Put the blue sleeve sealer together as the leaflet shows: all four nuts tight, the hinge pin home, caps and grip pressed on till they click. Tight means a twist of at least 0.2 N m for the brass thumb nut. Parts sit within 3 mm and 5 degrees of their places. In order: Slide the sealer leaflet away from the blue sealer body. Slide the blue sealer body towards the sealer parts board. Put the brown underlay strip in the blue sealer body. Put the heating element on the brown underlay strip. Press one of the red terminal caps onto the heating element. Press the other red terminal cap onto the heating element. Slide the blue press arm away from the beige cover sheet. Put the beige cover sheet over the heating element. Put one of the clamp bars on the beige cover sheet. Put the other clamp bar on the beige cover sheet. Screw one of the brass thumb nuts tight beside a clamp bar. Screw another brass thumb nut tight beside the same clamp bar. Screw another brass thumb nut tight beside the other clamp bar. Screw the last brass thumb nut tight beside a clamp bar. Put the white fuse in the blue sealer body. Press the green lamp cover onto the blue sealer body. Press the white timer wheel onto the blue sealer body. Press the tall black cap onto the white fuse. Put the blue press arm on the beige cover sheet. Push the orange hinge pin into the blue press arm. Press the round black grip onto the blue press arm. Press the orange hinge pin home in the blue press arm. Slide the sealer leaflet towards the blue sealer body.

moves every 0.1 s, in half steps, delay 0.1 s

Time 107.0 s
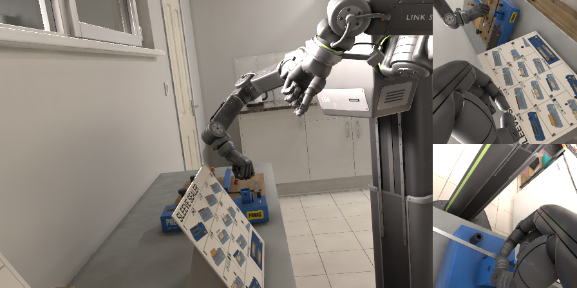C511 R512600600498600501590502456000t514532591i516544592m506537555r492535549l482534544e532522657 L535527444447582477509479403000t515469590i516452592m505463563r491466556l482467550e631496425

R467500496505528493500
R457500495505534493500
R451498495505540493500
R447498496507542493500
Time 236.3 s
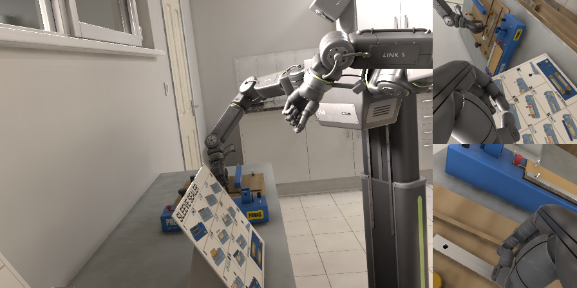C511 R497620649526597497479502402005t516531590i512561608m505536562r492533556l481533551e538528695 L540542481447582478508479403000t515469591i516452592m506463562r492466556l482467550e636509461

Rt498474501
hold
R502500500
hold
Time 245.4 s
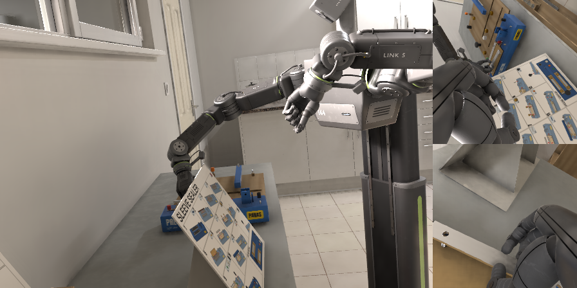C511 R470611586530595502493505400007t514523591i515549592m505536557r492535550l482534545e508538652 L540542480447582478508479403000t515469591i516452592m506463562r492466556l482467550e636509461

R500506502504496483500
R500506502502498484500
R502504502503498490500
hold
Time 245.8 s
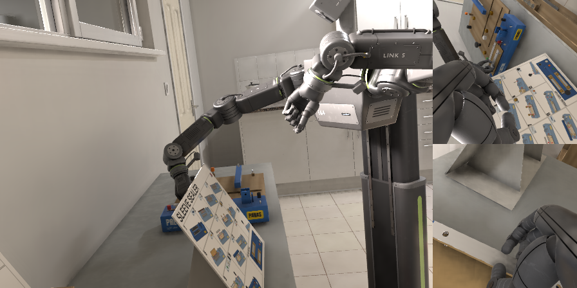C511 R470612586539592505495507400007t514523591i515549592m505536557r492535550l482534545e507540646 L540542480447582478508479403000t515469591i516452592m506463562r492466556l482467550e636509461

hold
R502498502
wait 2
R502500502
R502502500502502500500
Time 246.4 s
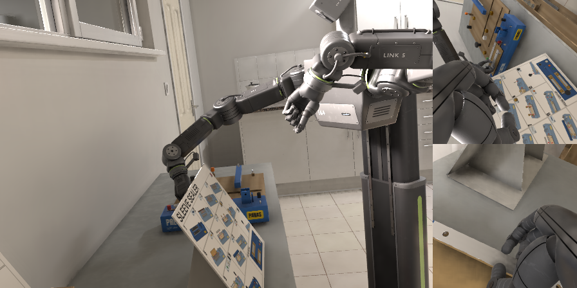C511 R470612586540591506496508400007t514523591i515549592m505536557r492535550l482534545e507541645 L540542480447582478508479403000t515469591i516452592m506463562r492466556l482467550e636509461

R502504500
R502504502
R502504502
R502506502
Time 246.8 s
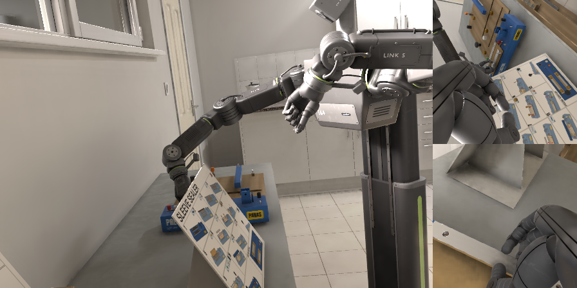C511 R470613586540591506495509401007t514523591i515549592m505536557r492535550l482534545e507541644 L540542480447582478508479403000t515469591i516452592m506463562r492466556l482467550e636509461

R502506502
R502508502
R502508502
R502508502
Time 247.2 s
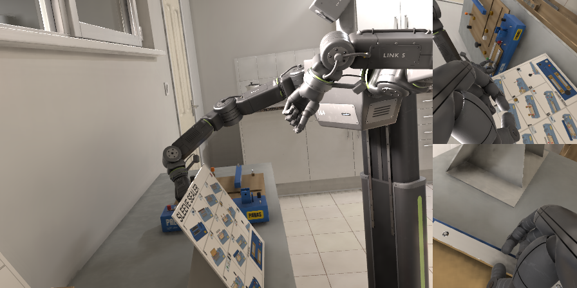C511 R470615586540591506495509401007t514523591i515549592m505536557r492535550l482534545e507542644 L540542480447582478508479403000t515469591i516452592m506463562r492466556l482467550e636509461

R502506502
hold
hold
hold
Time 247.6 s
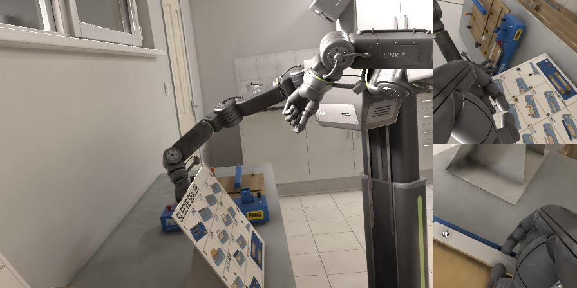C511 R470616586540591506495509401007t514523591i515549592m505536557r492535550l482534545e507543643 L540542480447582478508479403000t515469591i516452592m506463562r492466556l482467550e636509461

R502500500
R502502500t499501499i500497499r500500501
Rt500500499i500499500r500500501
R504502502t500499500i500501500r500500499
Rt500498500i500502500r500500499
Rt500498500
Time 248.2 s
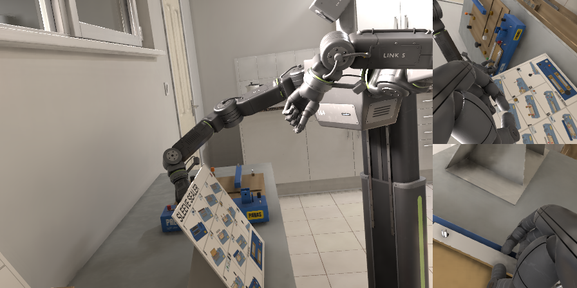C511 R470617586540591506495509401007t514523591i515550593m505536557r492535551l482534545e508543643 L540542480447582478508479403000t515469591i516452592m506463562r492466556l482467550e636509461

R502498502t500496500i499508500m500500502r500500502l500500501
Rt500498500i499507499m500500504l501499503
Rt500501500i499505499m500500504
Rm500500503r500500502
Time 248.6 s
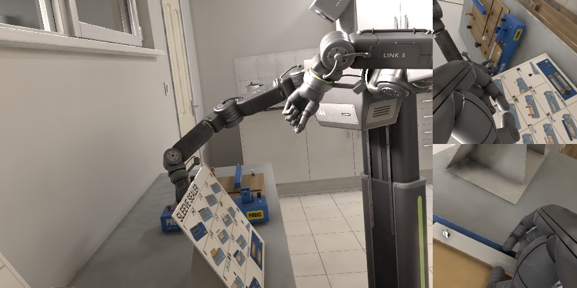C511 R470617586540591506495509401014t514520591i514556592m505536558r492534551l482534546e508543643 L540542480447582478508479403000t515469591i516452592m506463562r492466556l482467550e636509461

Rm500500502l500500501
Rr500500502l500500502
R502496502
Rr500500502
R502488502
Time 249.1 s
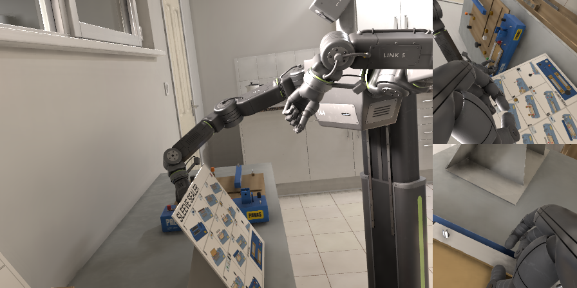C511 R470617586540591506495509401013t514522591i514557592m505536562r492534554l482533550e508543643 L540542480447582478508479403000t515469591i516452592m506463562r492466556l482467550e636509461

R502482502
R502472502r500499501
R502470502
R502476502
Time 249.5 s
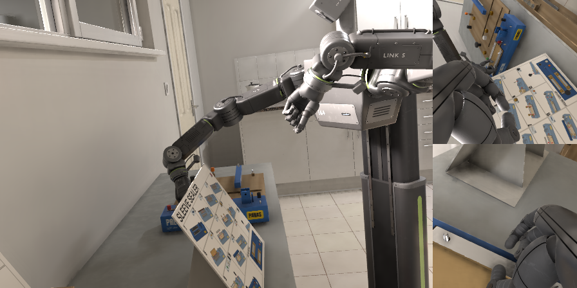C511 R470614586540591506495509401012t514522591i514557592m505536562r492534555l482533550e507542644 L540542480447582478508479403000t515469591i516452592m506463562r492466556l482467550e636509461

hold
hold
hold
R502498502
Rt500498503i500503505m500500504
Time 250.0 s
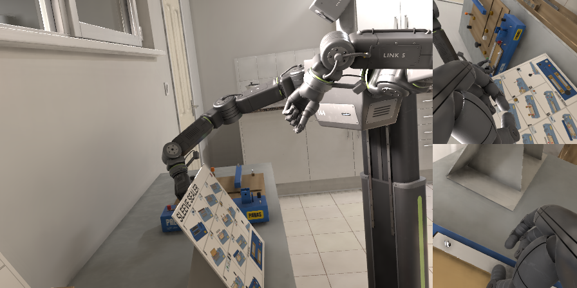C511 R470611586540591506495509401012t514522591i514557592m505536562r492534556l482533550e507540646 L540542480447582478508479403000t515469591i516452592m506463562r492466556l482467550e636509461

Rt500489510i501513511m499504519
Rt500478513i502524513m499524537
Rt501474510i503527507m500544538
Rt500478503i504516502m501545524
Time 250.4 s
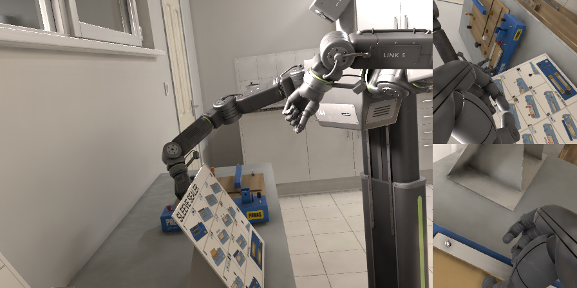C511 R470611586540591506495509401041t514507603i515576605m504546590r492534556l482533550e507540646 L540542480447582478508479403000t515469591i516452592m506463562r492466556l482467550e636509461

Rt498488499i504507499m501534507
Rt498494498i503502499
hold
hold
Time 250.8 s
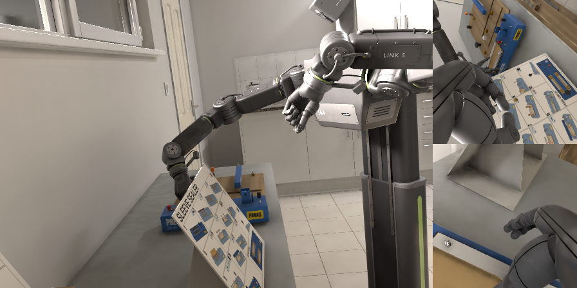C511 R470611586540591506495509401081t513490603i519588604m505588605r492534556l482533550e507540646 L540542480447582478508479403000t515469591i516452592m506463562r492466556l482467550e636509461

Rm500501500
hold
R502496502
R502482504500498500500
R503470512t500509501i500492501m500496500e497478510
R509466539497492506500t500515501i500486501m500491500
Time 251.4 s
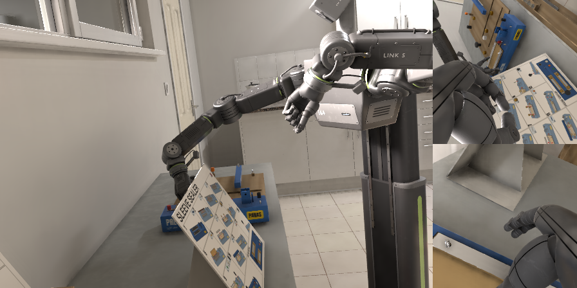C511 R470610586540591506495509401081t513489603i520589604m505589605r492534556l482533550e507540646 L540542480447582478508479403000t515469591i516452592m506463562r492466556l482467550e636509461

R514472571495486511500t500517501i500484501m500488500
R520484602492480515500t500515500i500486500m500488500
R524492620492476517500t500513500i500488500m500488500
R525496630492474519500t500505500i500495500m500488500
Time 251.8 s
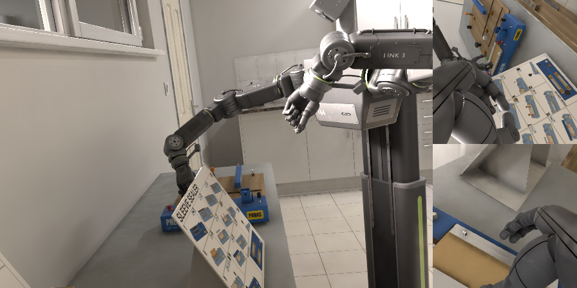C511 R472606596535594507502507400056t513506604i520572605m505578605r492534556l482533550e509535656 L540542480447582478508479403000t515469591i516452592m506463562r492466556l482467550e636509461

R527498632492474521500t500504500i500495500m500489500e545482591
R527498632490474521500t500502500m500495500
R527498632490474519500t500501500i500499500m501500500
R525498632492472519500t500506500i500497500m500499500r500500498l500500499
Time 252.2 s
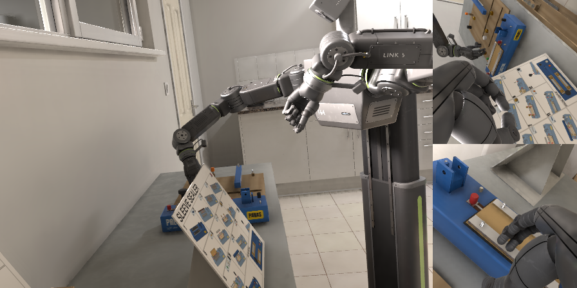C511 R475606618522597506516502401039t513513604i520564605m505565605r492534556l482533550e517533674 L540542481447582478508479403000t515469591i516452592m506463562r492466556l482467550e636509461

R525500632492472519500t500501500i500499500r500500499l501500500
R525500632492472521500t500503500
R525506628492474519500t500499500i500501500m500499500r500500501l500500501
R520524606494480517500
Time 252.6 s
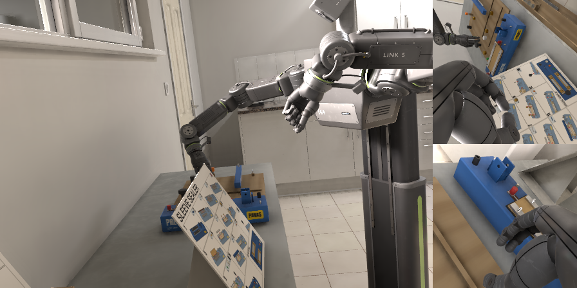C511 R479606641509600503532500405035t513516604i520563605m505564605r492534555l483533550e527530686 L540542481447582478508479403000t515469591i516452592m506463562r492466556l482467550e636509461

R517544579495484513500
R511554545
R506548519
R503530506
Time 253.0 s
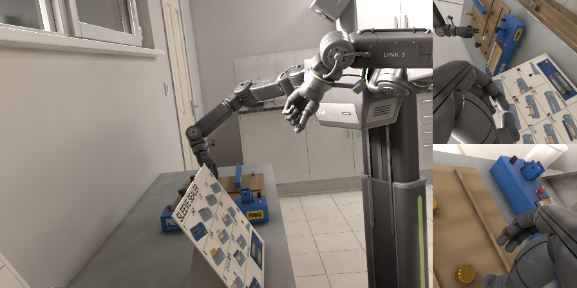C511 R482612656500600500542500409036t513516604i520564605m505564605r492534556l482533550e531531690 L540542481447582478508479403000t515469591i516452592m506463562r492466556l482467550e636509461

hold
hold
hold
hold
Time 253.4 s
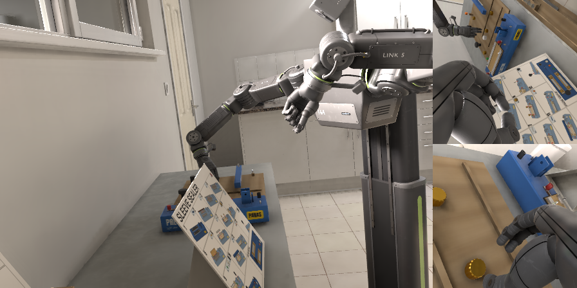C511 R482616657500600500542500409036t513516604i520564605m505564605r492534556l482533550e530532689 L540542481447582478508479403000t515469591i516452592m506463562r492466556l482467550e636509461

hold
hold
R502498498
hold
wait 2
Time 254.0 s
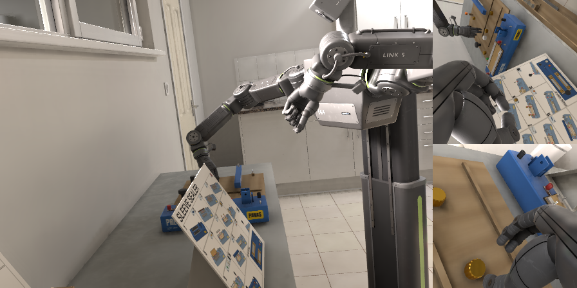C511 R482616657500600500542500409036t513516604i520564605m505564605r492534556l482533550e530532689 L540542481447582478508479403000t515469591i516452592m506463562r492466556l482467550e636509461

R502512500
R504528500
R504548500e482522480
R504558502t500502500i500498500m500497500e477528474
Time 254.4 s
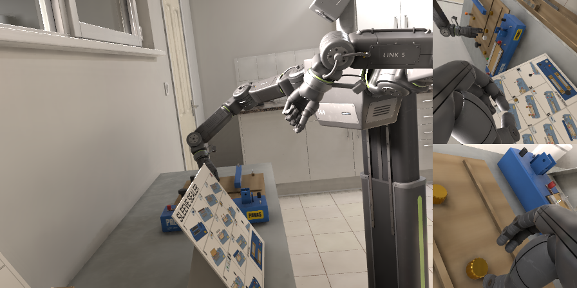C511 R482618657500600500542500409036t513516604i520564605m505564605r492534556l482533550e530533688 L540542481447582478508479403000t515469591i516452592m506463562r492466556l482467550e636509461

R504554500t500504500i500496500m500495500e481526476
R504540500i500496500e486524482
R504522500t500504500i500496500m500495500e493512489
Rt500503500i500496500m500495500
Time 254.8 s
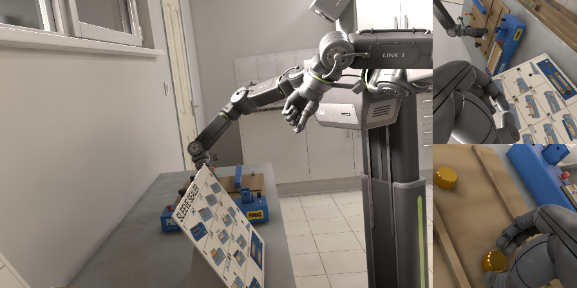C511 R482627657500600500542500409028t513519604i520560605m505559605r492534556l482533550e527538684 L540542481447582478508479403000t515469591i516452592m506463562r492466556l482467550e636509461

Rt500503500i500496500m500495500
Rt500503500i500496500m500495500
Rt500499500i500496500m500495500
Ri500496500m500495500
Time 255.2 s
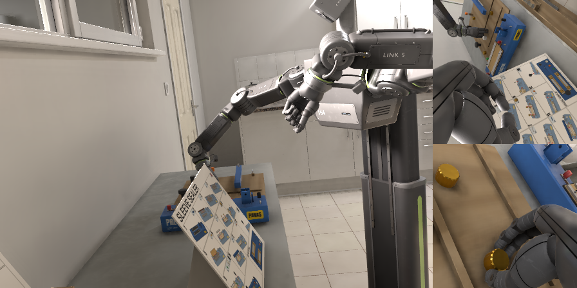C511 R482628657500600500542500409021t513521604i520555605m505554605r492534556l482533550e526538684 L540542481447582478508479403000t515469591i516452592m506463562r492466556l482467550e636509461

Ri500496500m500501500
Ri500495500m500502500
Ri500497500
Rt500506499i500499499m500496499r500500499l500500499
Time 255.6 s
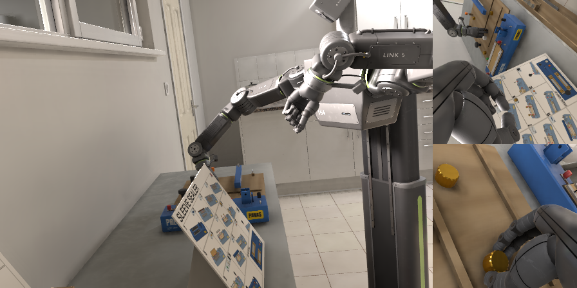C511 R482628657500600500542500409022t513519604i520552606m505554606r492534556l482533550e526538684 L540542481447582478508479403000t515469591i516452592m506463562r492466556l482467550e636509461

Rm500495499r500500498l500500498
Rm500495499r500500497
Rt500505499i499497499l501500498
Rt500506499m500496499r500500498l501500498
Rt501508499r500500498
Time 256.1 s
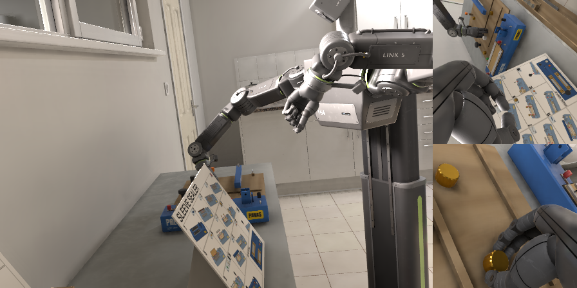C511 R482628657500600500542500409019t513520604i520552605m505552605r492533553l482533548e526538684 L540542481447582478508479403000t515469591i516452592m506463562r492466556l482467550e636509461

Rr500500498l500500498
Rm500496498r500500498l500500498
Rr500501498
hold
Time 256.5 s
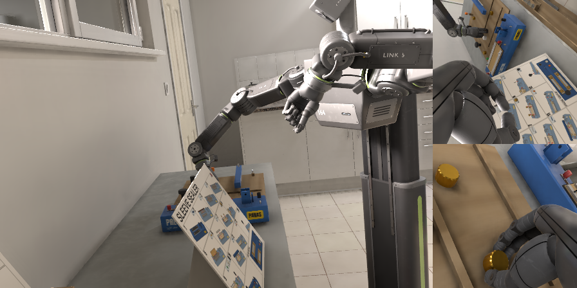C511 R482628657500600500542500409019t513520605i520552605m505551605r492533551l482533546e526538684 L540542481447582478508479403000t515469591i516452592m506463562r492466556l482467550e636509461

R502496500
R502486500r500501499l500501499
R502470500
R503448492
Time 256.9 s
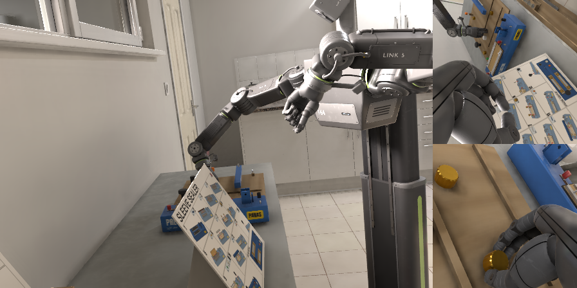C511 R482627657500600500542500409019t513520605i520552605m506551605r492535549l482534545e527538684 L540542481447582478508479403000t515469591i516452592m506463562r492466556l482467550e636509461

R503432477
R506432449
R509444418t500508498i500496499r499501499l500501499
R510460394t499507498i500497499
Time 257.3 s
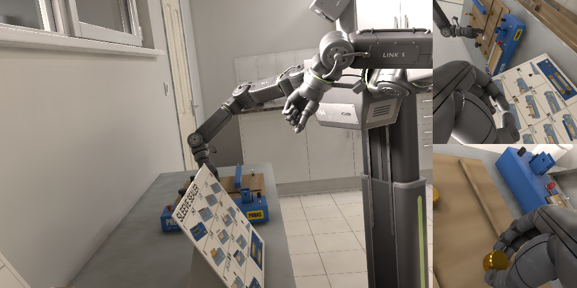C511 R483617651500600500542501409019t514520605i520552605m506551605r492535549l482534544e529533688 L540542481447582478508479403000t515469591i516452592m506463562r492466556l482467550e636509461

R513472384
R512478380
R512480380t500508498m499495498e468502467
R513480382t501509498i499496499e463500462
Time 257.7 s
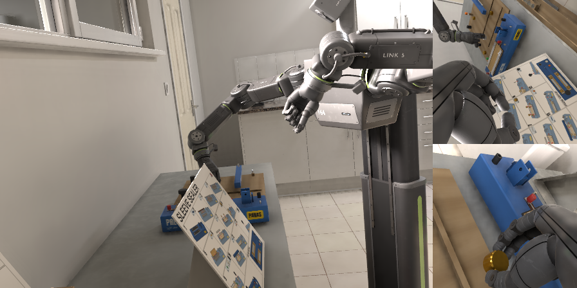C511 R484612631500600501542501409019t513520604i520552605m506551605r491536548l482535544e527532686 L540542481447582478508479403000t515469591i516452592m506463562r492466556l482467550e636509461

R513480384t501510498m499494498r500500499e461500456
R514482392m500494498l500500499
R511484404
R510488426
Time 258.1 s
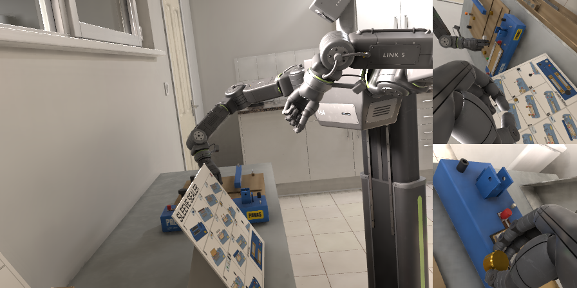C511 R486609612500600501542501409018t513521604i520552605m505551605r491536547l481535543e521532679 L540542481447582478508479403000t515469591i516452592m506463562r492466556l482467550e636509461

R506490447t500509498m500495498
R505494471t500507499i500497499m500496498
R505496487l501500501
Rr500500501
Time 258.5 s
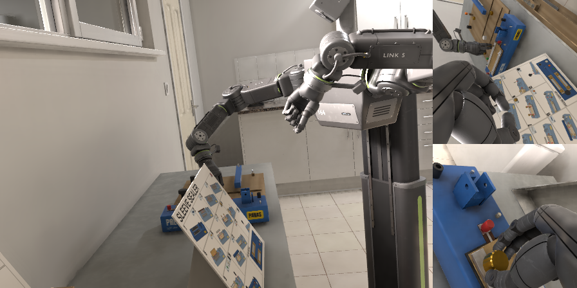C511 R487608603500600500542500409019t513520604i520552605m505551605r491536547l481535543e517533674 L540542480447582478508479403000t515469591i516452592m506463562r492466556l482467550e636509461

Ri499498500
hold
hold
hold
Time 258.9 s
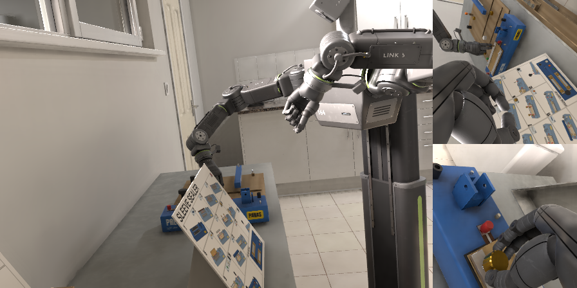C511 R487607603500600500542500409019t513520604i520552605m505551605r491536548l482535544e517533674 L540542481447582478508479403000t515469591i516452592m506463562r492466556l482467550e636509461

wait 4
Re504518502
Re511532505
Re515542506
Re515542504
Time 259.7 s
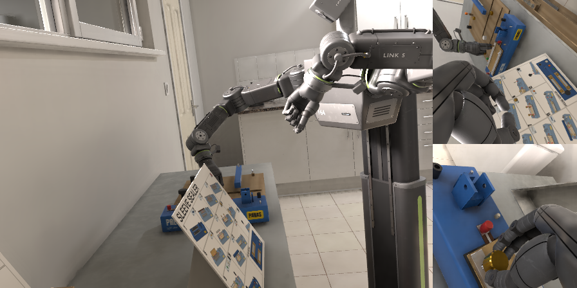C511 R487607602500600500542500409019t513520604i520552605m505551605r491536548l482535544e518535675 L540542480447582478508479403000t515469591i516452592m506463562r492466556l482467550e636509461

Re514542502
R502500502e514538502
Re508526499
hold
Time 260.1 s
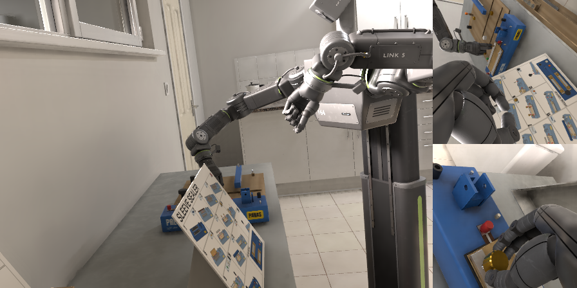C511 R487607603500600500542500409019t513520604i520552605m505551605r491536548l482535544e521542676 L540542481447582478508479403000t515469591i516452592m506463562r492466556l482467550e636509461

hold
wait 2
R502502500
R504508498
R504512496
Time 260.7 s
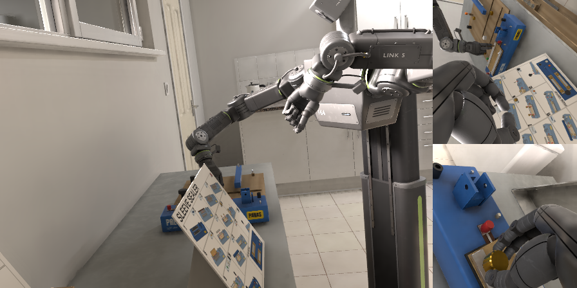C511 R487608603500600500542500409019t513520604i520552605m505551605r491536548l482535544e522543676 L540542481447582478508479403000t515469591i516452592m506463562r492466556l482467550e636509461

R504512498
R502508500
R502506500
R502506500
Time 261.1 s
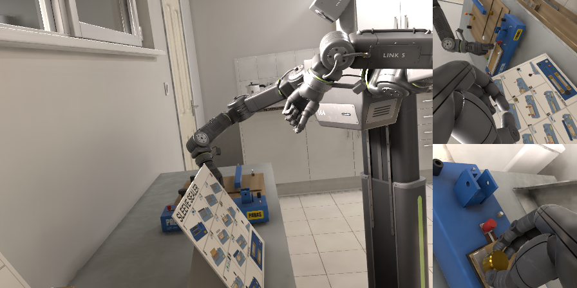C511 R487610602500600500542500409019t513520604i520552605m505551605r491536548l482535544e521544675 L540542480447582478508479403000t515469591i516452592m506463562r492466556l482467550e636509461

R504506502
R502506502
R502506504
R500506502
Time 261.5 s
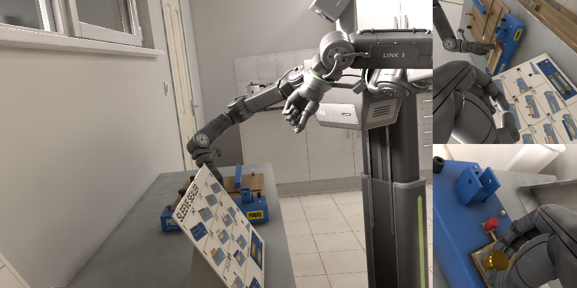C511 R488611602500600500542500409019t513520605i520552605m505551605r491536548l482535544e522545675 L540542481447582478508479403000t515469591i516452592m506463562r492466556l482467550e636509461

R500504500
R500504500
R502502500500504500500
R502502502500538500500t500509498i500496499r500500499
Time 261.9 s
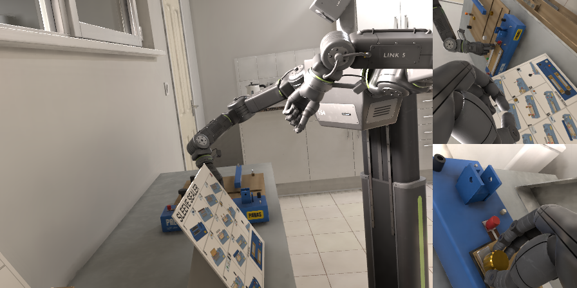C511 R487612602500600500542500409019t513520605i520552605m505551605r491536548l482535544e521545675 L541542480447582478508479403000t515469591i516452592m506463562r492466556l482467550e636509461

R500502502500582500500t500511497m500495498l500500499
R500502502500614500500r500501499
R500502502500628500500
R502502502498630500500t501509498i499496498m499494498
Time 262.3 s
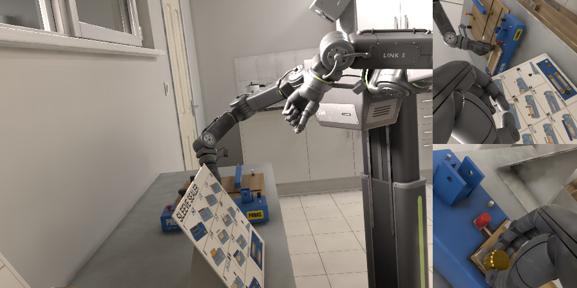C511 R487612602500600502506502400018t512521604i520552605m506552605r491536547l482535543e525543680 L540542480447582478508479403000t515469591i516452592m506463562r492466556l482467550e636509461

R502500500498630502500
R502502500496630502500
R500502502496630504500t503509498i499496499
R500500502496632504500
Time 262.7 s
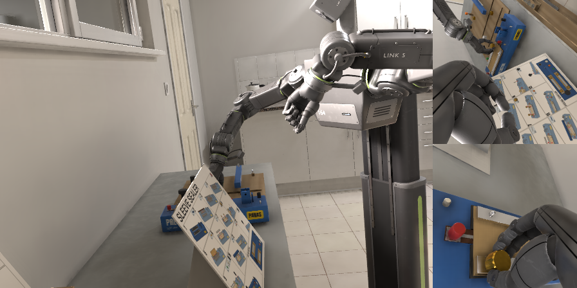C511 R487612602502600502435503424018t511522604i520551605m505552605r491536547l482535543e529543685 L540542480447582478508479403000t515469591i516452592m506463562r492466556l482467550e636509461

R500500502498628504500
R502500500498594504500
R502502500500552502500
hold
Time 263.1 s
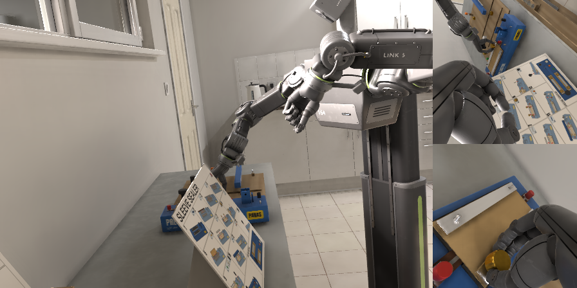C511 R487612603500600500401500486018t512522604i520552605m505552605r491536547l482535543e529553679 L540542481447582478508479403000t515469591i516452592m506463562r492466556l482467550e635509461

hold
hold
R504500502500488500500t503507499i499497499m500495498
R504498502500472500500t501503500i500499500m500498500
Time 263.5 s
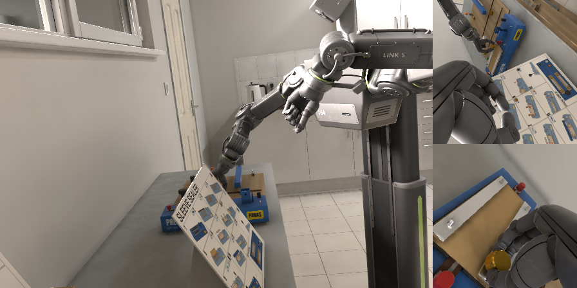C511 R487612603500600500400500494018t512521604i520551605m505552605r491536547l482535543e529555677 L540542481447582478508479403000t515469591i516452592m506463562r492466556l482467550e636509461

R504500502500438500500t500499500i500501500m500501500
R504500502500406500500t499499500i500501500
R504500502500384500500t499498500i500502500m500502500
R504498502498376500500t499497500i500502500m500502500
